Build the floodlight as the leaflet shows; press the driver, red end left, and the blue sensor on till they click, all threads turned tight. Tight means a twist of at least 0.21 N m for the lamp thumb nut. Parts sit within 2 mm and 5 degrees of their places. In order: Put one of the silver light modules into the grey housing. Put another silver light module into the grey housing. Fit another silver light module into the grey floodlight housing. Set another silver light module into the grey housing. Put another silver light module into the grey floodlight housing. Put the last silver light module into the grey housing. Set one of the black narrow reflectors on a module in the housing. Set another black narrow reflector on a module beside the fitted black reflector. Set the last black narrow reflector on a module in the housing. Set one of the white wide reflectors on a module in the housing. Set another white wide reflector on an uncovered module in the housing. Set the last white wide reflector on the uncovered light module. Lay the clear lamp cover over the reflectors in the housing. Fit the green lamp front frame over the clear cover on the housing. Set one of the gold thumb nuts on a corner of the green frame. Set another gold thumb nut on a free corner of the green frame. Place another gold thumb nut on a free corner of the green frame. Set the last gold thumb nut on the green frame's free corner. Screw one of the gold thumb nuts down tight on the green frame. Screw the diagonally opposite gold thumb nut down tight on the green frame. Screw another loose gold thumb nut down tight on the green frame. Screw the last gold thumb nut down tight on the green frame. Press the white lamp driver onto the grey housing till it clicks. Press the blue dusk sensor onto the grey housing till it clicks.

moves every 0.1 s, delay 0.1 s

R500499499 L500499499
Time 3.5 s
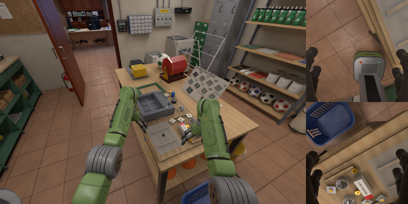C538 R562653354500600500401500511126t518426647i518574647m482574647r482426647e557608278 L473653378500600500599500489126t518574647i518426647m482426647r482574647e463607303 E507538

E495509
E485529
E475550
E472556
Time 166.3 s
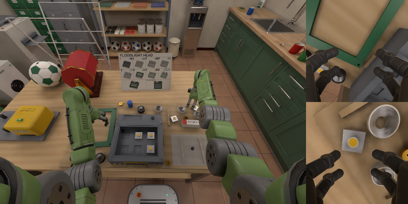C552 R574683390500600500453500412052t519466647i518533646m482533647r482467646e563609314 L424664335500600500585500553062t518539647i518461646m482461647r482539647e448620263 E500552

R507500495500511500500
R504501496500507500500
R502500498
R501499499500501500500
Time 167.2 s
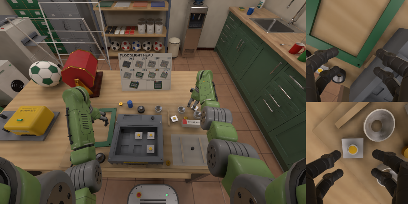C552 R577684389500600500441500419050t519467647i518533646m482533647r482467646e564610313 L424664335500600500585500553062t518539647i518461646m482461647r482539647e448620263 E500552

R500496499500492500500t500503499i500495499m500495499r500505499
R500495500500490500500t500513496i500481494m500480494r500519494
R501496499500489500500t500503500i500497500m500497500r500503500
R501496500500490500500t500508498i500489497m500489497r500511497
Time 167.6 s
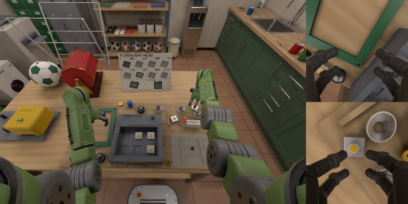C552 R577683390500600500450500414025t519479645i518519645m482519645r482481645e564609314 L424664335500600500585500553062t518539647i518461646m482461647r482539647e447620263 E500552

R501497499500491500500t500497502i500506503m500506503r500494503
R500497499501493500500
R500498498500496500500
R500498499500498500500
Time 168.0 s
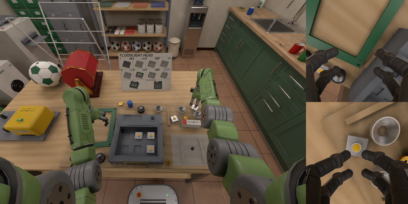C552 R577682390500600500461500408020t519482646i518517646m482517646r482483646e564608314 L424664335500600500585500553062t518539647i518461646m482461647r482539647e447620263 E500552

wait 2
R500499498
hold
R500500498
R500503498
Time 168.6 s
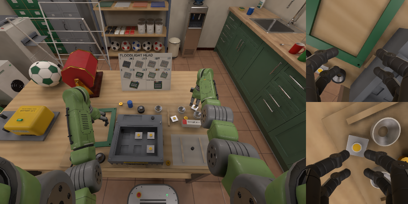C552 R577681390500600500463500407023t519481646i518520647m482519647r482480647e565608314 L424664335500600500585500553062t518539647i518461646m482461647r482539647e448620263 E500552

R500508498
R500512498
R500515498
R500514498
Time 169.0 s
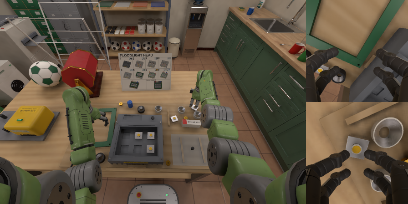C552 R577685390500600500463500407024t519481646i518520647m482519647r482480647e565608315 L424664335500600500585500553062t518539647i518461646m482461647r482539647e448620263 E500552

R499511499
R500506498
hold
hold
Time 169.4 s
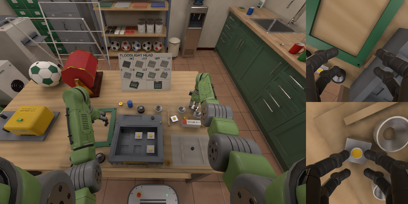C552 R577690390500600500463500407023t519481646i518520646m482519647r482480647e565608316 L424664335500600500585500553062t518539647i518461646m482461647r482539647e447620263 E500552

Rt500502500i500498500m500497500r500503500
Rt500505500i500496500m500495500r500505500
Rm500494500
Rt500504500i500496500r500504500
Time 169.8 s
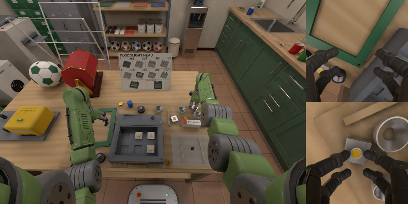C552 R577690390500600500463500407022t519482646i518519646m482518647r482481647e565608316 L424664335500600500585500553062t518539647i518461646m482461647r482539647e448620264 E500552

Rt500505498i500493497m500492497r500508497
Ri500492497
Rt500506498i500491497m500493497r500507497
Rt500506498i500493498r500504499
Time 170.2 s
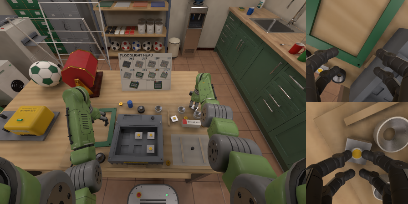C552 R577690390500600500463500407014t519485646i518515645m482509645r482490644e565608316 L424664335500600500585500553062t518539647i518461646m482461647r482539647e448620263 E500552

hold
Rr500501500
R499501498
R496501498
R493501499
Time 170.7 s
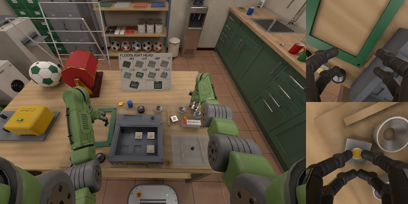C552 R577690390500600500463500407013t519486646i518514645m482507644r482493644e565608316 L424664335500600500585500553062t518539647i518461646m482461647r482539647e448620264 E500552

R490501499
R489502499i500495499
R490501500i500495499r500502500
R492500500t500502500i500496499m500497499r500503499
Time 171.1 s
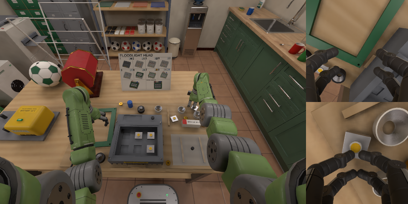C552 R574689391500600500463500407005t519490644i518510644m482507644r482493644e563608317 L424664335500600500585500553062t518539647i518461646m482461647r482539647e447620264 E500552

Rt500499501i500501500m500501500r500499500
Rt500494502i500507502m500507502r500494502
Rt500491502i500511503m500511502r500490502
Rt500491502m500509502r500491502
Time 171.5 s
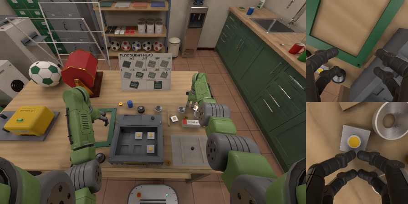C552 R572690391500600500463500407003t519490645i518509644m482509644r482491644e562607317 L424664335500600500585500553062t518539647i518461646m482461647r482539647e448620263 E500552

Rt500492502
R499499498t499493502i500505501m500504501r500496501
R499494498t499487501i500508500m500508500r500492500
R500489498t499481500i500513500m500513500r500487500
